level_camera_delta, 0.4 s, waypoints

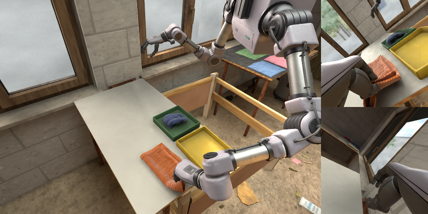R -85 477 1137, -42 91 -4, -89 -42 -19, 36, tips 15 21 124, 23 72 125, 5 72 125, -13 73 121, -33 73 110. L 94 694 405, -15 97 19, 60 24 -77, 0, tips 14 -36 124, 21 -50 125, 5 -52 126, -11 -47 121, -28 -49 109. Base. Camera 759, 0 63 78, 100 0 0

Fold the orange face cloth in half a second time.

R500500500500500500499t500500500i500500501m500500500r500500500l500499501 L499499501499501499499t507458477i498524488m500514493r500500500l500500500 B500500500
